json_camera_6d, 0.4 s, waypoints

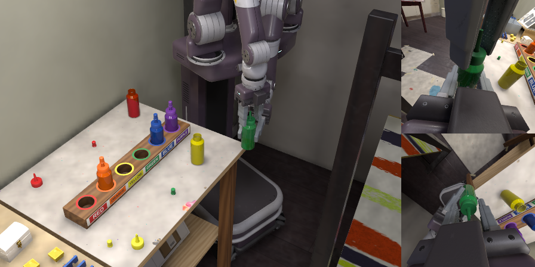R 150 -45 1417, -1 79 61, -87 29 -39, 44. L 149 5 1455, -31 77 -56, -95 -20 25, 42. Base. Camera 997, 0 -79 -62
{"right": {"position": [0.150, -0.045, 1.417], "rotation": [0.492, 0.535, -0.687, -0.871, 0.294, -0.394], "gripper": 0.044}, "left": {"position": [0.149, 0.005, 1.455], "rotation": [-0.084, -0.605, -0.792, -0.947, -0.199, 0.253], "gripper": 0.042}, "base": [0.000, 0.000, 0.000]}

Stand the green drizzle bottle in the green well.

{"right": {"position": [0.150, -0.045, 1.417], "rotation": [0.489, 0.537, -0.687, -0.872, 0.295, -0.390], "gripper": 0.000}, "left": {"position": [0.149, 0.005, 1.455], "rotation": [-0.084, -0.605, -0.792, -0.947, -0.199, 0.253], "gripper": 0.036}, "base": [0.000, 0.000, 0.000]}
